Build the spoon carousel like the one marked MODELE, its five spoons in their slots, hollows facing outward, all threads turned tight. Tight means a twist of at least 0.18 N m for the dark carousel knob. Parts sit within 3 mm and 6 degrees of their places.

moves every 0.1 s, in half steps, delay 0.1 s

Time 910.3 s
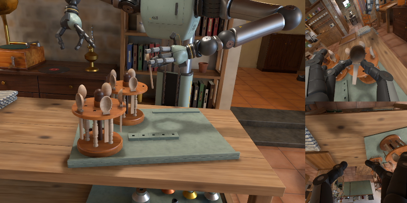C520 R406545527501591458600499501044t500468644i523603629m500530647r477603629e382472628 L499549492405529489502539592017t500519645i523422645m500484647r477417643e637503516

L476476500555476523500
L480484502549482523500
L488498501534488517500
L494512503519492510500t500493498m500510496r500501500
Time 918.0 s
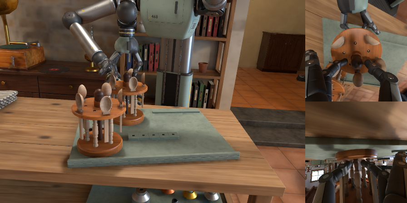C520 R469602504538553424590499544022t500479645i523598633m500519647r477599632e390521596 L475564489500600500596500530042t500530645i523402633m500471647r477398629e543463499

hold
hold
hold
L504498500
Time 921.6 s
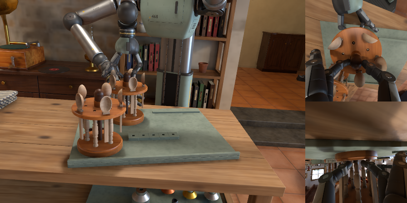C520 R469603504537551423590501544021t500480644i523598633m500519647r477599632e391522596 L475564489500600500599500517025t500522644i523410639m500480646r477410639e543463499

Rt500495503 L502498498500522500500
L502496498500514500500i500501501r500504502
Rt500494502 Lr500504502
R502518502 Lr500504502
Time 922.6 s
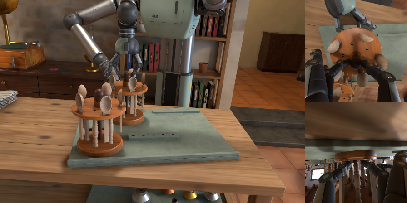C520 R470603504538551423590501544022t500480645i523598633m500519647r477599632e391522596 L475564489500600500600500501025t500522644i523411640m500480645r477421645e542461500

hold
Lt500481493m500529487
Lt500493498m500511497
Lt500501500m500500501
Lm500499500
Lt500501500
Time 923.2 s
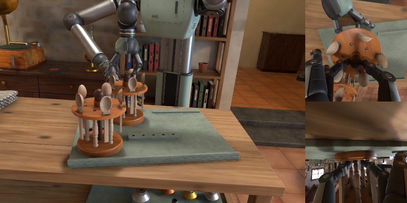C520 R470603504538551423590501544022t500480645i523598633m500519647r477599632e391522596 L475564489500600500600500500029t500525644i523411640m500478647r477422646e542461500

Lm500500499
L502500500500502500500t500502499m500498499
Rt500494501 Lt500505500i500495497m500494500r500492495
Lt500507500i500493495m500493500r500484490
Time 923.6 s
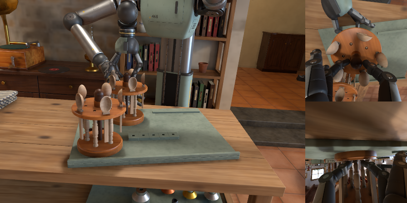C520 R470603504538551423590501544022t500480645i523598633m500519647r477599632e391522596 L475564489500600499600500499033t500526644i523411640m500476646r477421645e542461500

Li500490493r500483490
R499516506 L502494500t500502501r500484489
R490508523 L502472500i500493494r500489492
R478500544t500494502 L506446499t500503501i500494494m500497501
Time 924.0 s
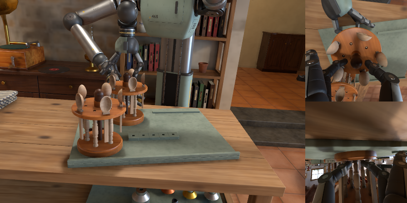C520 R469603505538552423590500544023t500478645i523598633m500519647r477599632e390522597 L475561489500600500600500499043t500531645i523403634m500471646r477402634e543459501

R470488561 L524428500t500506500i500496497m500494500
R468472565502500500500t500496501m500503500 L546422499t500510500i500496496m500491500r500497497
R466454558t500498499m500506500 L558432498t500508500m500492500e557456502
R461444550t500496499m500509500 L564446496i500497497e557464502
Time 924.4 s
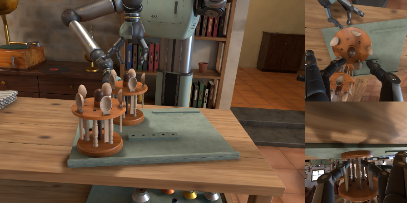C520 R460596519537553424590500544032t500473646i523598633m500522647r477599632e384515611 L485544488500600499600500498059t500539645i523399631m500463646r477400632e553449502

R462444540t500493499m500511500 L554460495r500497497e545476504
R465450534t500490499m500512500 L536470496r500497497
R471460527t500488500m500512500 L518484498r500497498
R478470520m500509500
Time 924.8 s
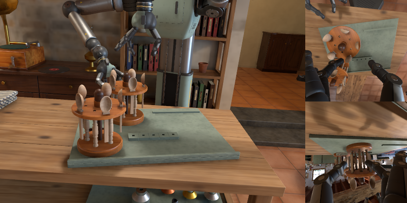C520 R452586526537553424590499544054t500463645i523598633m500535647r477599632e381506626 L491539487500600500600500498061t500540645i523398629m500461646r477400632e561445502

R489484511t500494500 Lr500496496
Lr500498498
hold
hold
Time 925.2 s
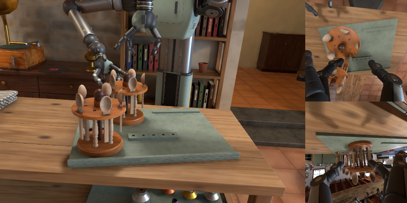C520 R451585527538553424590499544062t500459645i523598633m500539647r477599632e381504629 L491539487500600500600500498061t500540645i523398629m500461646r477398629e561445502

hold
L502498502
hold
hold
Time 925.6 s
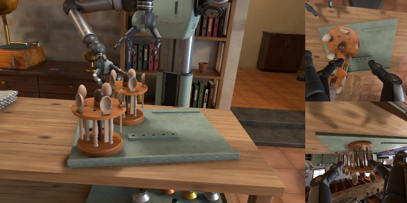C520 R451585527538553424590499544062t500459645i523598633m500539647r477599632e381504629 L491539487500600500600500498061t500540645i523398629m500461646r477397629e561445502

hold
hold
hold
hold
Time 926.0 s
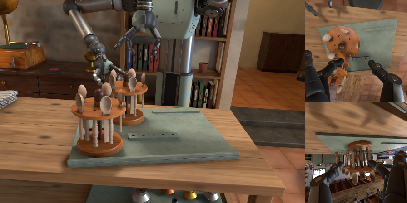C520 R451585527538553424590499544062t500459645i523598633m500539647r477599632e381504629 L491539487500600500600500498061t500540645i523398629m500461646r477397629e561445502

done
